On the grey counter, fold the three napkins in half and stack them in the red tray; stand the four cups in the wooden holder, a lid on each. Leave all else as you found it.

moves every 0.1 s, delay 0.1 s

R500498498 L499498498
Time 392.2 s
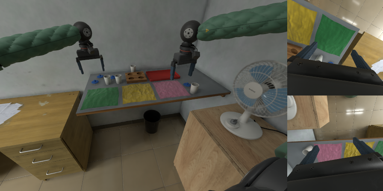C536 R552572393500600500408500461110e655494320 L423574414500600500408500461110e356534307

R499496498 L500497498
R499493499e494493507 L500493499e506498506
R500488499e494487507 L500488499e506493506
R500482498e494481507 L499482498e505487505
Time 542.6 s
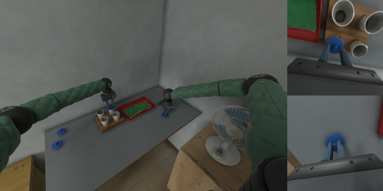C536 R549683433499600500441500581014e636568360 L430659434500600500419500441032e376582320

L493490494
L486496491
L477499486e491502494
L470499482e486501492
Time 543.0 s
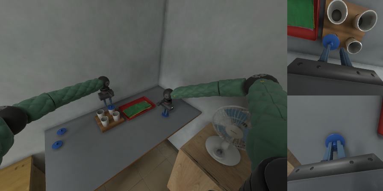C536 R549683433499600500441500581014e636568360 L425657431500600500419500441032e370580316

L462498479e480503486
L460498477e478503483
L457498475e476502481
L457499475e478501482
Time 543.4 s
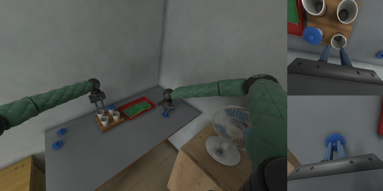C536 R549683433499600500441500581014e636568360 L408657422500600501419500441032e357579306

L458499475
L460498477
L460500477
L460502477e485503484
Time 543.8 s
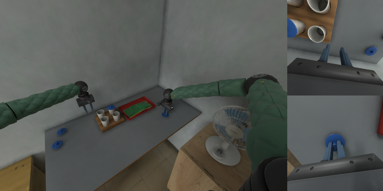C536 R549683433499600500441500581014e636568360 L391657412500600501419500442032e345579295

L456505476e484503481
L457507475e485505481
L456510475e486506480
L456511475e487507480
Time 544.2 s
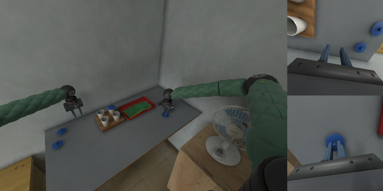C536 R550683433499600500441500581014e636568361 L372661402500600500419500441032e335579282

L458511476e489507482
L461512478e492508486
L465513481e495508490
L470514483e497508492
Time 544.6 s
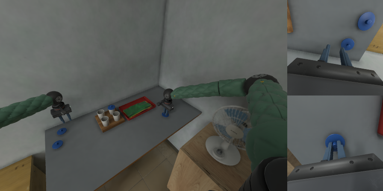C536 R550683433499600500441500581014e637568361 L355666393500600500419500441032e329580272

L476514485
L482514489
L487514492
L489516493
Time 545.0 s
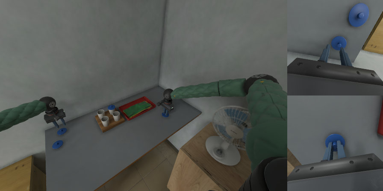C536 R550684434499600500441500581014e637568361 L347673389500600500419500441032e327583267

L493515495
L496512497
L498506498
hold
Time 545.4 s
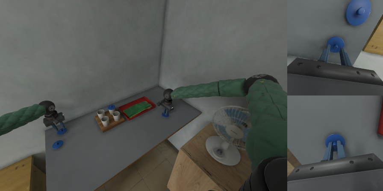C536 R550684433499600500441500581014e637568361 L345679388500600500419500441032e327586266

hold
hold
L499501498
L499504499500500500497
L499507499
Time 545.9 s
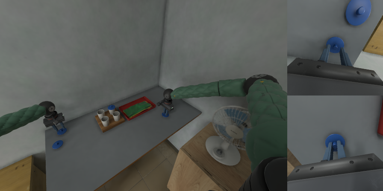C536 R550684434499600500441500581014e637568361 L344680388500600500419500441032e327586267

L499507498
L500506498
L500504499
hold
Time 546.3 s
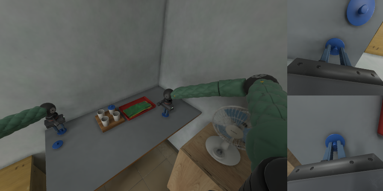C536 R550684434499600500441500581014e637568361 L344683388500600500419500441029e328588267

hold
hold
L499499499500500500494
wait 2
L500498498500500500494
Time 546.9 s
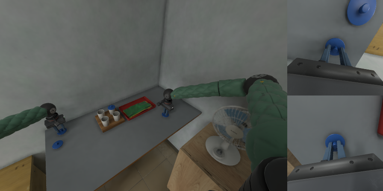C536 R550684434499600500441500581014e637568361 L344683388500600500419500441023e328588267

hold
L500499499500500500494
L500499499
hold
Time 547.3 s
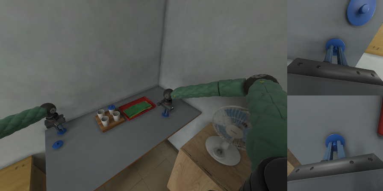C536 R550684434499600500441500581014e637568361 L344683388500600500419500441014e328588267

hold
L500499498500500500495
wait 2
L499499499
hold
R499494498
R498487498
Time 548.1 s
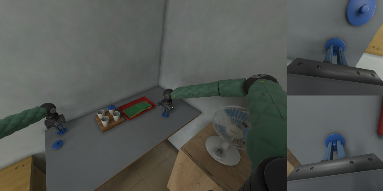C536 R550683433499600499441500581014e637568361 L344683388500600500419499441014e328588267

R497479499
R495474498
R492473497
R488477497
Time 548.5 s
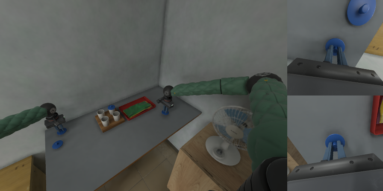C536 R548674433499600500441500581014e638565360 L344683388500600500419500441014e328588267

R481478497
R473480495
R465481493e475495518
R459481493
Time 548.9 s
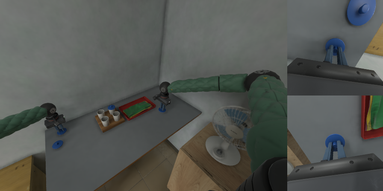C536 R537666431499600500441500581014e634562363 L344683388500600500419499441014e328588267

R455481493
R452484491
R450485491e462498522
R450487491e458497523
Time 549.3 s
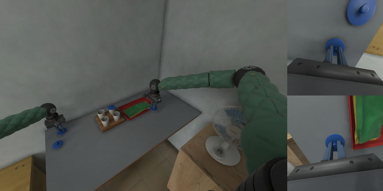C536 R516660428499600500441500581014e622561371 L344684387500600500419500441014e328588267

R453490492 Le505503508
R455493492
R457494492
R457497491
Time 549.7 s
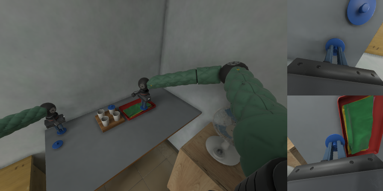C536 R497656425500600499441500581014e608559377 L345683387500600500419499441014e328587267

R456497491
R456498491
R456498491
R456497491
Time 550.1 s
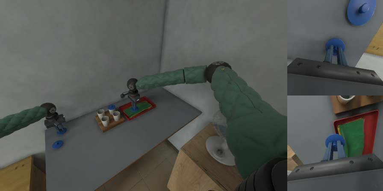C536 R478656422500600499441500581014e593561383 L345683387500600500419500441014e328587267

R457497491e452506511
R460498492e455503509
R463498492e458505507
R468498493
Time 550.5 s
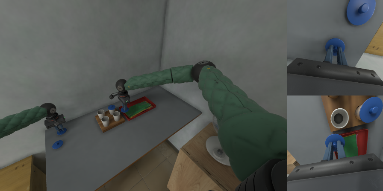C536 R460656419500600499441500581014e577561386 L345683387500600500419500441014e329587267

R473497494
R480500495
R484501497
R487505497
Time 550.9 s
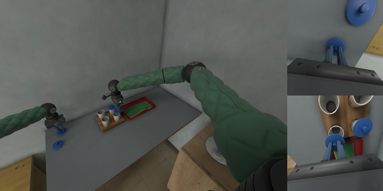C536 R450656417500600500441500581014e568562387 L345684387500600500419500441014e329587267

R491507498
R494507498
R497505498
hold
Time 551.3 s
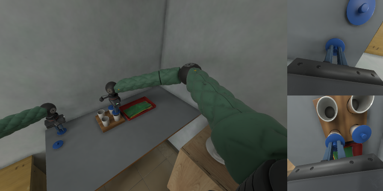C536 R446660416500600500441500581014e565565387 L345684387500600500419500441014e329587267

hold
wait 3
R503499500
hold
hold
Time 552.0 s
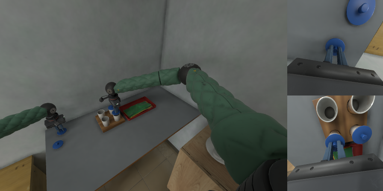C536 R447660416500600500441500581014e565565387 L345684387500600500419500441014e329587267

hold
R501501499
R501503499501500500500
R502504499
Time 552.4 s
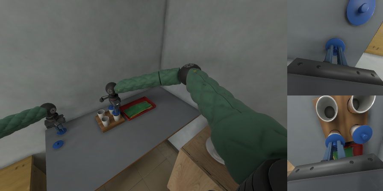C536 R446661416500600500441500581014e565565387 L345684387500600500419500441014e329587267

R502504499
R502504499500500499500
R501504499
R501503499
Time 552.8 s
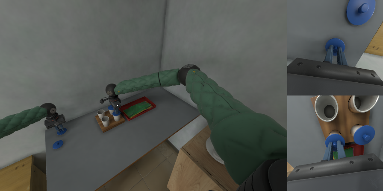C536 R447663416501600500441500581014e564566387 L345684387500600500419500441014e329587267

R501503499
hold
R502501499
hold
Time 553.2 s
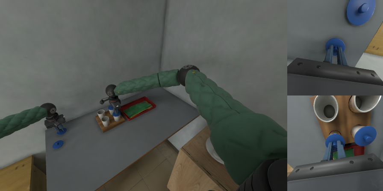C536 R447665416500600500441500581014e564567387 L345684387500600500419500441014e329587267

hold
R501500499500500500518
hold
hold
hold
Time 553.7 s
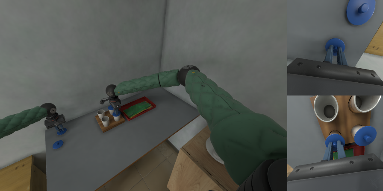C536 R446665416500600500441500581032e564567387 L345684387500600500419500441014e329587267

hold
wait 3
R502493499
R502486499
R502481500
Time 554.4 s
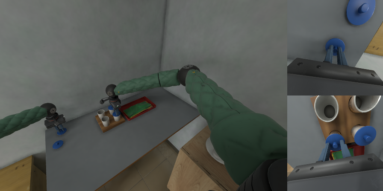C536 R447662416500600500441500581032e564566387 L345684387500600500419500441014e329587267

R504480500500500500505
R506482499
R510487498500500500511
R519489497
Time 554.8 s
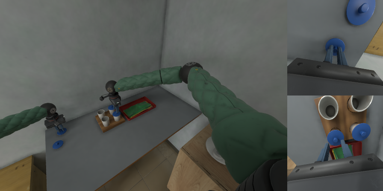C536 R449656416500600500441500581047e568562387 L345684387500600500419500441014e329587267

R528490495500500500514e519496498
R537491494e526496497
R542491493500500500516e531496495 Le506507510
R546492492e534498494
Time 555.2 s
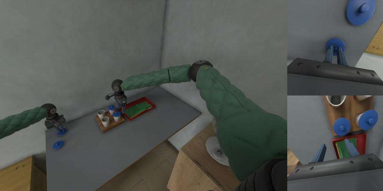C536 R463652414500600501441500581077e582559385 L345683387500600500419500441014e329587267

R548491492500500500515
R548493491
R547494491499500500512
R544495492
